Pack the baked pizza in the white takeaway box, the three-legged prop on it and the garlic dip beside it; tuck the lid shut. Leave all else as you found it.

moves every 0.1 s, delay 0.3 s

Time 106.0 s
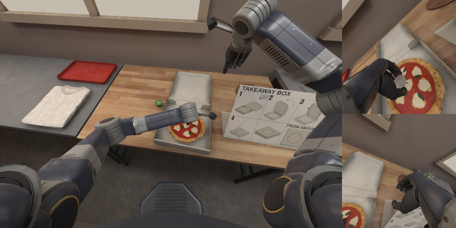C555 R560579364500600500552500585036t515522624i521572626m504572625r487573621l472575609e603553293 L524647342500600500485500401038t515481624i521429626m504428625r488434622l473432609e442606302 E500554

hold
hold
hold
hold
hold
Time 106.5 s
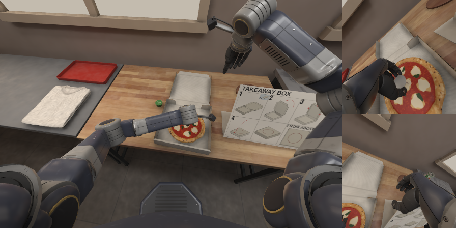C555 R560579364500600500552500585036t515522624i521572626m504572625r487573621l472575609e604553293 L524648342500600500485500401038t515481624i521429626m504428625r488434622l473432609e442606301 E500554

L499500499
L499502499
L499505499
L499506499
L499507499
L499508499
L499506499
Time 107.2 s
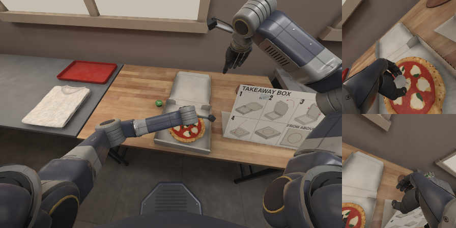C555 R560579364500600500552500585036t515522624i521572626m504572625r487573621l472575609e604553293 L524650342500600500485500401038t515481624i521429626m504428625r488434622l473432609e442607301 E500554

L499503499
hold
hold
hold
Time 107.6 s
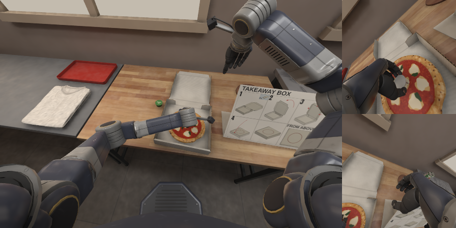C555 R560579364500600500552500585036t515522624i521572626m504572625r487573621l472575609e603553293 L524653342500600500485500401038t515481624i521429626m504428625r488434622l473432609e442608300 E500554

Lt500498500i500501500m500501500
Lt500499500i500501500m500501500
Lt500501500i500499500m500499500r500498500l500498500
Lt500503500i500497500m500497500r500497500l500497500
Lt500504500i500496500m500496500r500496500l500496500
Lt500507500i500491500m500493500r500490500l500490500
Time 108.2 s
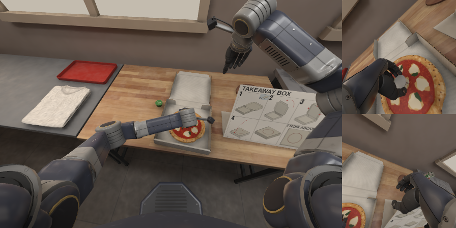C555 R560579364500600500552500585036t515522624i521572626m504572625r487573621l472575609e604553293 L524653342500600500485500401039t515482624i521429626m504427626r488434622l473432609e442608300 E500554

Lt500504500m500494500r500489500l500488500
Lr500490500l500490500
hold
hold
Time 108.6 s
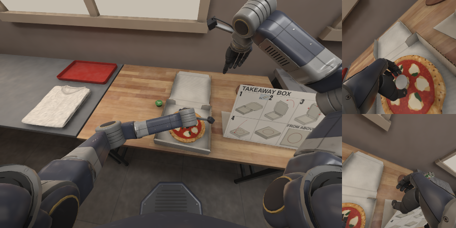C555 R560579364500600500552500585036t515522624i521572626m504572625r487573621l472575609e604553293 L524653342500600500485500401051t515487624i521421626m504421626r488425622l473423610e442608300 E500554

hold
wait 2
L499497499t500504500i500496500m500496500r500496500l500496500
L499493499t500508500i500492500m500491500r500492500l501495500e500495504
L499487499e500492506
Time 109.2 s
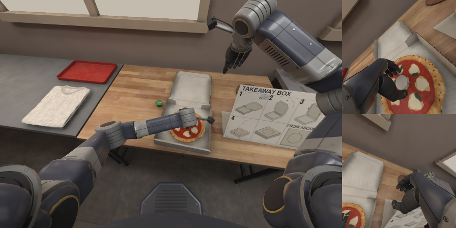C555 R560579364500600500552500585036t515522624i521572626m504572625r487573621l472575609e604553293 L524653342500600500485500401054t515488624i521419626m504419626r488418622l472416610e442608300 E500554

L499481500l500496499
L496474503500501501500
L492470507500501504500
L484473516502502508500
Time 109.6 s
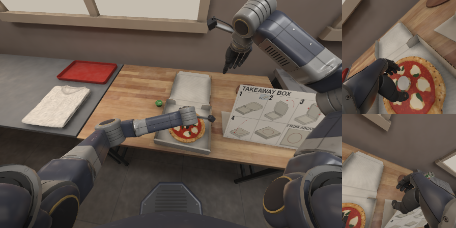C555 R560579364500600500552500585036t515522624i521572626m504572625r487573621l472575609e604553293 L523648342500600500485500401070t515496624i522411626m504410626r488411622l473411609e442606302 E500554

L476479524503503511500
L468485532503503514500e491478512
L465490536503504516500
L464494537504504516500
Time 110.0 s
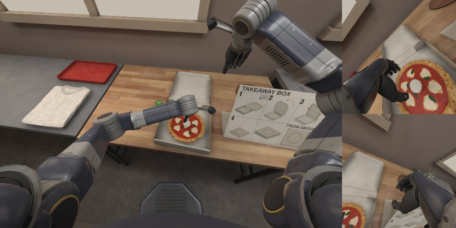C555 R560579364500600500552500585036t515522624i521572626m504572625r487573621l472575609e603553293 L517637350489599503482501402071t515496624i522411626m504410626r488410622l473408608e441599306 E500554

L466499535504504515500
L467504534504504515500
L468507532504504515500e496490504
L471508529503504513500e497491503
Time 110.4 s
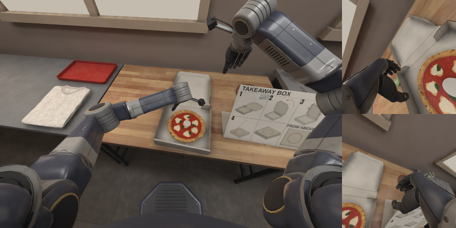C555 R560579364500600500552500585036t515522624i521572626m504572625r487573621l472575609e604553293 L501634366467594509476501403071t515496624i522411626m504410626r488410622l472408608e437591310 E500554

L474506526503503511500e499494502
L481505518503502508500
L488503510502501505500
L494500504501501502500
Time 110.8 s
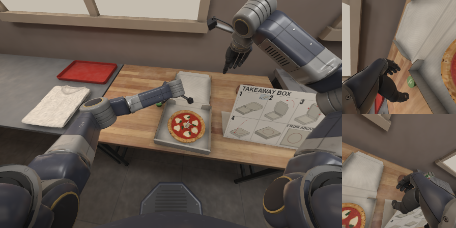C555 R560579364500600500552500585036t515522624i521572626m504572625r487573621l472575609e604553293 L488637380449585515471500404071t515496624i522411626m504410626r488410622l472408608e436588311 E500554

hold
hold
hold
hold
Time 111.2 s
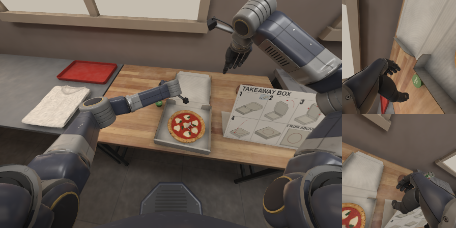C555 R560579364500600500552500585036t515522624i521572626m504572625r487573621l472575609e604553293 L485638383445582517469500405071t515496624i522411626m504410626r488410622l472408608e435588311 E500554

L500500499
hold
L500500498
hold
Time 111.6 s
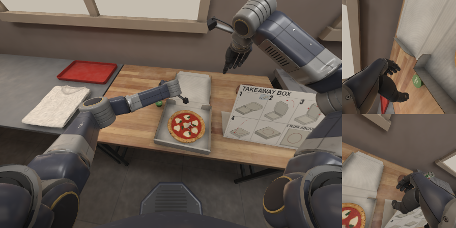C555 R560579364500600500552500585036t515522624i521572626m504572625r487573621l472575609e604553293 L485638383446582518469500405071t515496624i522411626m504410626r488410622l472408608e436588311 E500554

hold
hold
hold
hold
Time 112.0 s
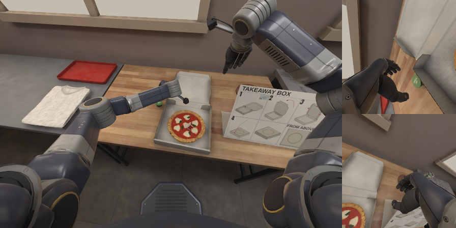C555 R560579364500600500552500585036t515522624i521572626m504572625r487573621l472575609e604553293 L485638383446582518469500405071t515496624i522411626m504410626r488410622l472408608e436588311 E500554

hold
hold
hold
hold
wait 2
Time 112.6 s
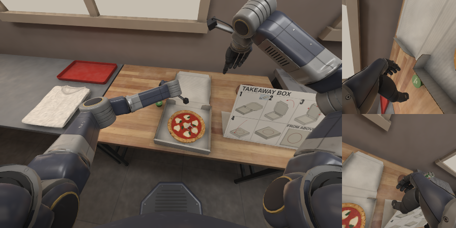C555 R560579364500600500552500585036t515522624i521572626m504572625r487573621l472575609e604553293 L485638383446582518469500405071t515496624i522411626m504410626r488410622l472408608e436588311 E500554

hold
hold
hold
hold
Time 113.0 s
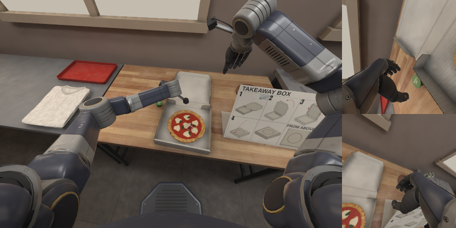C555 R560579364500600500552500585036t515522624i521572626m504572625r487573621l472575609e604553293 L485638383446582518469500405071t515496624i522411626m504410626r488410622l472408608e436588311 E500554

hold
hold
hold
hold
hold
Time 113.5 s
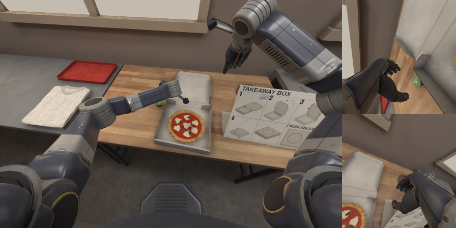C555 R560579364500600500552500585036t515522624i521572626m504572625r487573621l472575609e604553293 L485638383446582518469500405071t515496624i522411626m504410626r488410622l472408608e436588311 E500554

hold
hold
hold
hold
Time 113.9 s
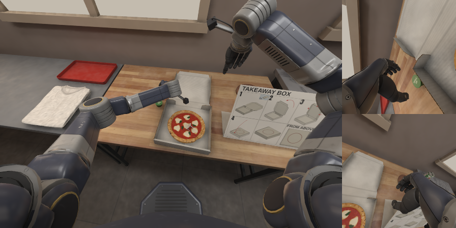C555 R560579364500600500552500585036t515522624i521572626m504572625r487573621l472575609e604553293 L485638383446582518469500405071t515496624i522411626m504410626r488410622l472408608e436588311 E500554

hold
hold
hold
hold
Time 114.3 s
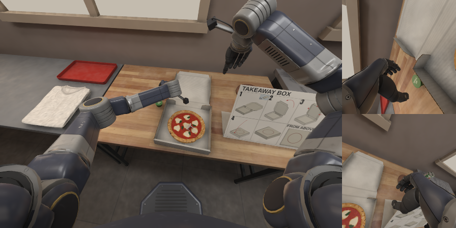C555 R560579364500600500552500585036t515522624i521572626m504572625r487573621l472575609e604553293 L485638383446582518469500405071t515496624i522411626m504410626r488410622l472408608e436588311 E500554

hold
hold
hold
hold
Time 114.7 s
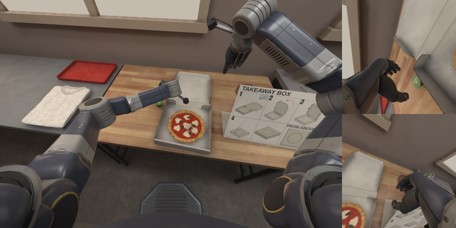C555 R560579364500600500552500585036t515522624i521572626m504572625r487573621l472575609e604553293 L485638383446582518469500405071t515496624i522411626m504410626r488410622l472408608e436588311 E500554

hold
hold
hold
hold
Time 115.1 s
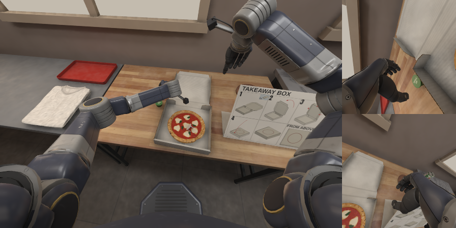C555 R560579364500600500552500585036t515522624i521572626m504572625r487573621l472575609e604553293 L485638383446582518469500405071t515496624i522411626m504410626r488410622l472408608e436588311 E500554

hold
hold
hold
hold
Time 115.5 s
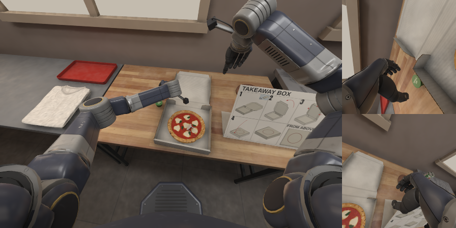C555 R560579364500600500552500585036t515522624i521572626m504572625r487573621l472575609e604553293 L485638383446582518469500405071t515496624i522411626m504410626r488410622l472408608e436588311 E500554

hold
hold
hold
hold
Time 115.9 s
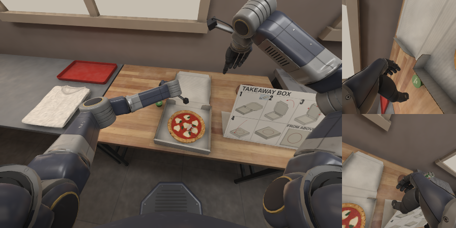C555 R560579364500600500552500585036t515522624i521572626m504572625r487573621l472575609e604553293 L485638383446582518469500405071t515496624i522411626m504410626r488410622l472408608e436588311 E500554

hold
hold
hold
L501498495499500497500t500496500i499503500m500504500r500504500l500504501
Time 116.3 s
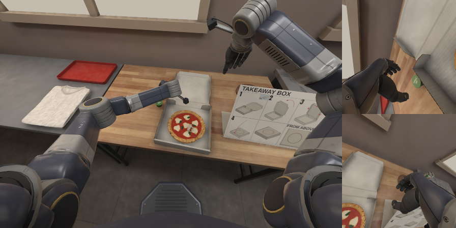C555 R560579364500600500552500585036t515522624i521572626m504572625r487573621l472575609e604553293 L485638383446582518469500405071t515496624i522411626m504410626r488410622l472408608e436588311 E500554

L504497489498500493500
L508494480495501488500t500497500i499500500m500500499
L513492471493501482500t500495500i500501500m500501500
L517490463491501476500t500499500i500499500m500501500e476513488
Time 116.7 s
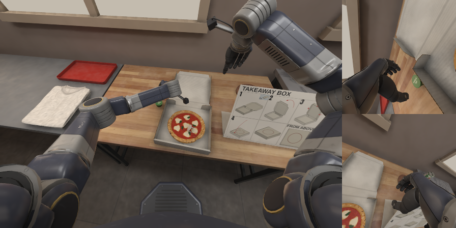C555 R560579364500600500552500585036t515522624i521572626m504572625r487573621l472575609e604553293 L486638382448584517469500405067t515494624i521413626m504412626r488412622l473411609e434588310 E500554

L519489458490502472500t500497500i500501500m500502500e475518484
L521492457490502471500t500502500i500501500e478524479
L523498460490502472500e484528476
L525505465490502473500t500502500
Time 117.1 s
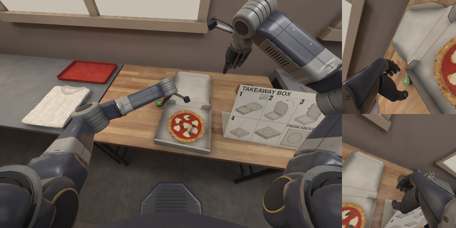C555 R560579364500600500552500585036t515522624i521572626m504572625r487573621l472575609e604553293 L493635368476597507467499406062t515491624i521413626m504414626r488414622l473412609e424594305 E500554

L526511469490501475500
L527517472491501477500
L526519474492501478500
L523518477493501480500
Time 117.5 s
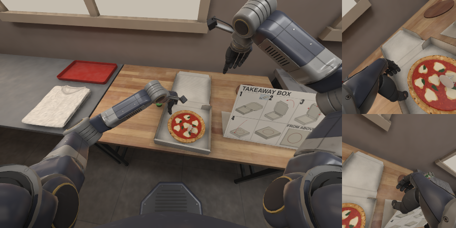C555 R560579364500600500552500585036t515522624i521572626m504572625r487573621l472575609e604553293 L505635351517598492464499407063t515492624i521414626m504414625r488414622l473412609e419608294 E500554

L519515481494501484500
L513510487496501489500e502511486
L507506492498500493500e500505493
L503503496499500497500e500502497
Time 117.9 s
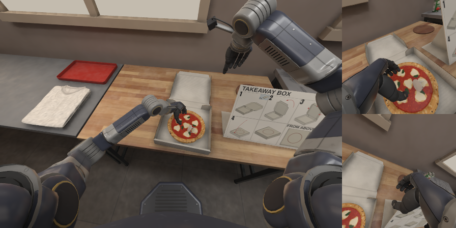C555 R560579364500600500552500585036t515522624i521572626m504572625r487573621l472575609e604553293 L517643340545587481462499408063t515492624i521414626m504414625r488414622l473412609e421619281 E500554

hold
hold
hold
hold
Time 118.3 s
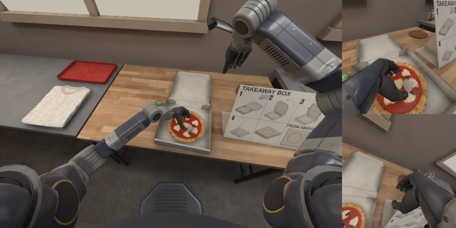C555 R560579364500600500552500585036t515522624i521572626m504572625r487573621l472575609e604553293 L521645337553582478461500408063t515492624i521414626m504414625r488414622l473412609e421621279 E500554

hold
hold
hold
hold
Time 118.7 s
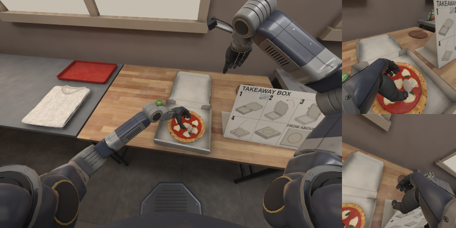C555 R560579364500600500552500585036t515522624i521572626m504572625r487573621l472575609e604553293 L521645337553582478461500408063t515492624i521414626m504414625r488414622l473412609e421621279 E500554

hold
hold
hold
hold
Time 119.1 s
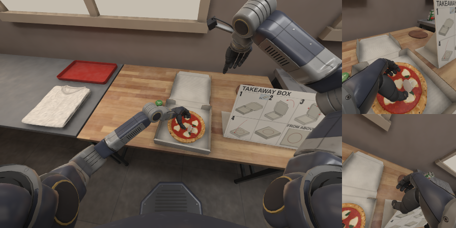C555 R560579364500600500552500585036t515522624i521572626m504572625r487573621l472575609e604553293 L521645338552582478461500408063t515492624i521414626m504414625r488414622l473412609e421621279 E500554

hold
hold
hold
hold
